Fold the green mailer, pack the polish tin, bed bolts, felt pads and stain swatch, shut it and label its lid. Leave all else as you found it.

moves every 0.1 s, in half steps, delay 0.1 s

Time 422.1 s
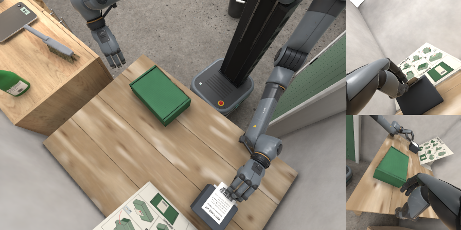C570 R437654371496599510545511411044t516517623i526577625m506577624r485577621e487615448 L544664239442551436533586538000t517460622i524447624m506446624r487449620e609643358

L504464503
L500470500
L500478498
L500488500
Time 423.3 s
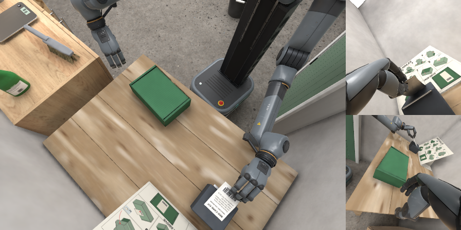C570 R437654371496599510545511411044t516517623i526577625m506577624r485577621e487615448 L545656239442550436533586538000t517459622i524447624m506446624r487449620e610644359

L500486500
L500450500e508502501
L495420503t501495499m500503498
L481418520
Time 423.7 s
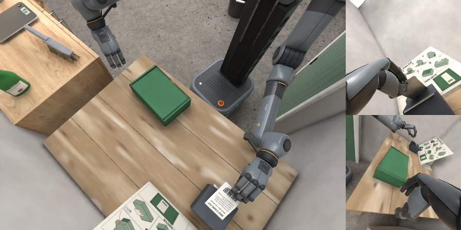C570 R437654371496599510545511411044t516517623i526577625m506577624r485577621e487615448 L545652239442550436533586538000t517459622i524447624m506446624r487449620e608644360

L466436540500502500500
L449460557
L440484564502502498500
L435494570502504498500
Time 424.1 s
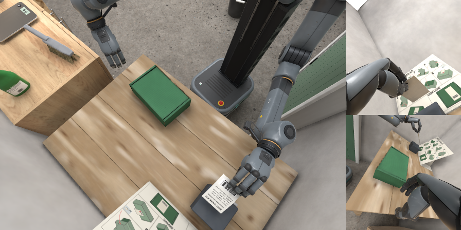C570 R437654371496599510545511411044t516517623i526577625m506577624r485577621e487614448 L538638247442551436534586538000t517460623i524447624m506446624r487449620e614645362

L439498570
L439498570500504498500
L437498570
L437498570502504498500
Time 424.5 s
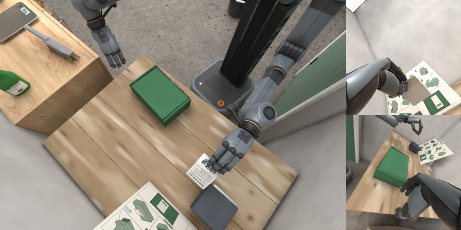C570 R437654371496599510545511411044t516517623i526577625m506577624r485577621e487614448 L524637262441552438536585538000t517460623i524447624m506446624r487449620e613646369

L437498572
L443500573502502498500e488502531
L445498577502504498500e497502524
L450500578e513502510
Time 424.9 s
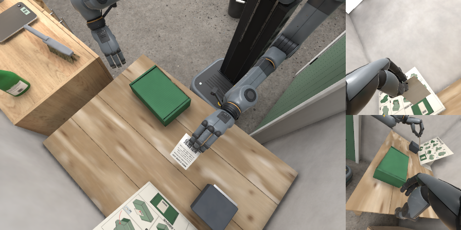C570 R437654371496599510545511411044t516517623i526577625m506577624r485577621e487614448 L511637278441554440537584539000t517460623i524447624m506446624r487449620e610647376

L454500580e525502495
L460502583500502498500e533502482
L464500584500504498500e532500476
L463502586e524498471
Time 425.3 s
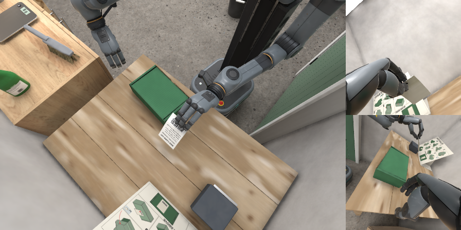C570 R437654371496599510545511411044t516517623i526577625m506577624r485577621e487615448 L501637296441555441539584539000t517460623i524447624m506446624r487449620e614647376

L463504586502504500500e515496468
L462502585e505494462
L462502585502504498500e495492461
L463502586e487492462
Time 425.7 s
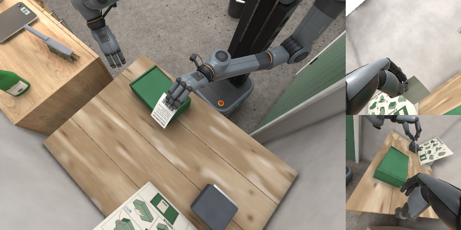C570 R437654371496599510545510411044t516517623i526577625m506577624r485577621e487614448 L493637314439556443540583539000t517460623i524447624m506446624r487449620e618647370

L463500588e475494474
L463502586500502498500e468494485
L464500580e465494487
L473502563502502498500e470492484
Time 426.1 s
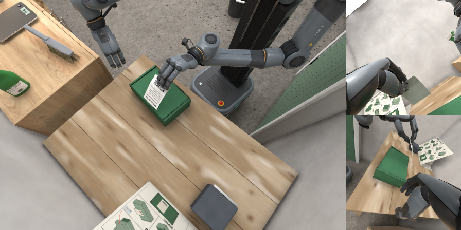C570 R437654371496599510545511411044t516517623i526577625m506577624r485577621e487614448 L484638336439557444541582539000t517460623i524447624m506446624r487449620e611645363

L482500542e478494485
L493500519500502500500
hold
L500500500
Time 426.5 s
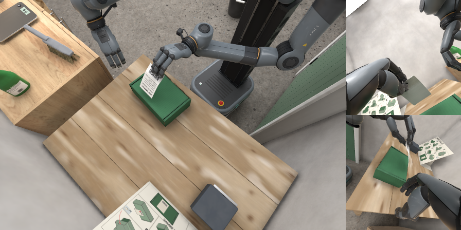C570 R437654371496599510545511411044t516517623i526577625m506577624r485577621e487615448 L481638343439557445542582539000t517460623i524447624m506446624r487449620e608644361

hold
L500506500
L498522500
L498536502
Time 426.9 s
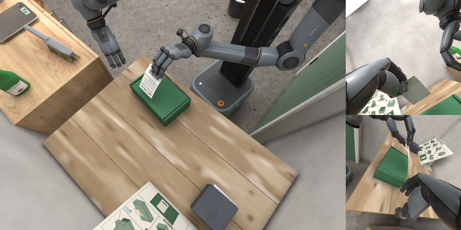C570 R437654371496599510545510411044t516517623i526577625m506577624r485577621e487615448 L481639343439557445542582539000t517460623i524447624m506446624r487449620e608644361

L497540504
L499538504500500498500
L503530505
L509524507
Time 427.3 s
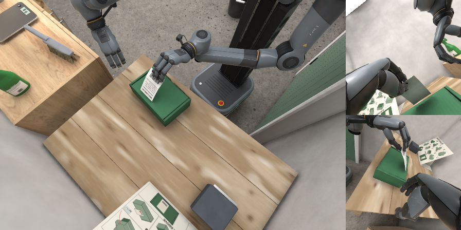C570 R437654371496599510545511411044t516517623i526577625m506577624r485577621e487615448 L481648344439558445543582539000t517460623i524447624m506446624r487449620e608644361

L513522510
L512522512
L512522512
L511522510
